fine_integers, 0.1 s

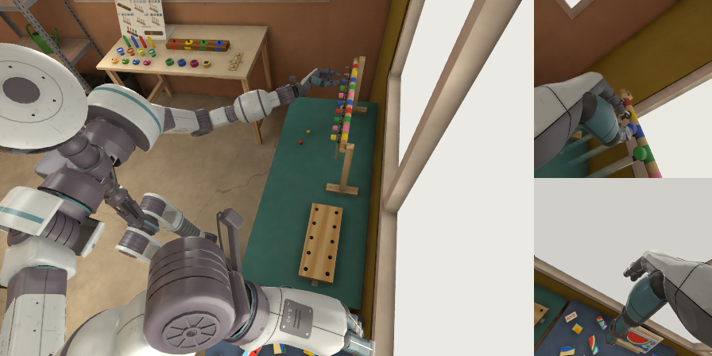R 709 -264 746, 0 0 -100, 100 0 0, 119, tips 21 -14 152, 30 130 154, 6 130 155. L 632 839 329, 100 -1 0, -1 -100 0, 18, tips 21 -32 153, 23 -84 154, 9 -55 89. Base. Camera 717 -313 1253, -24 50 -83, 96 26 -13
70895,-26431,74553,22185,22213,57,11900,2128,-1359,15191,2995,12959,15360,574,13026,15451,63172,83897,32902,22118,-41,22179,1770,2129,-3188,15303,2262,-8448,15438,858,-5547,8873,0,0,0

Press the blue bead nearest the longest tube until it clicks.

71004,-26399,74482,22186,22214,40,11900,2125,-1353,15192,2996,12954,15362,572,13023,15453,63704,85394,32804,22178,91,22266,1782,2151,-3232,15305,2258,-8385,15435,856,-5556,9076,0,1,2
